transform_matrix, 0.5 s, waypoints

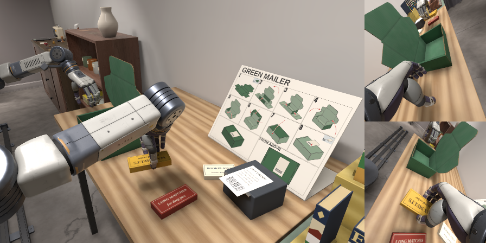R 503 -396 900, 0 -1 -100, 33 94 0, 47, tips 16 14 124, 21 76 125, 4 76 125, -12 75 121, -27 72 109. L 519 146 889, 2 -7 -100, -36 93 -7, 70, tips 15 -4 125, 21 -89 126, 4 -90 125, -13 -90 122, -27 -89 109. Base. Camera 209 -900 1293, 56 70 -44, 78 -63 0
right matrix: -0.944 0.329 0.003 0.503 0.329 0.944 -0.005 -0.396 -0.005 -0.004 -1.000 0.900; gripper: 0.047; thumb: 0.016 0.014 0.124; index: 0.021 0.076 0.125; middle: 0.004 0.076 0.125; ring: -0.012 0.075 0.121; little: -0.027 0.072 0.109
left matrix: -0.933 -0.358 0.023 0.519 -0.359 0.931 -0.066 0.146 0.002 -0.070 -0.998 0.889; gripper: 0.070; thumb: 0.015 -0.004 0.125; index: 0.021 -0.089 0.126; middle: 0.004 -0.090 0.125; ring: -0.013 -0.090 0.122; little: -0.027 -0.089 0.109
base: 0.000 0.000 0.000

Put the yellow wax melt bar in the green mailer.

right matrix: -0.611 0.792 0.000 0.487 0.792 0.611 -0.005 -0.310 -0.003 -0.003 -1.000 0.933; gripper: 0.033; thumb: 0.015 0.027 0.123; index: 0.021 0.068 0.124; middle: 0.004 0.072 0.124; ring: -0.012 0.073 0.121
left thumb: 0.015 -0.004 0.124; little: -0.028 -0.092 0.108
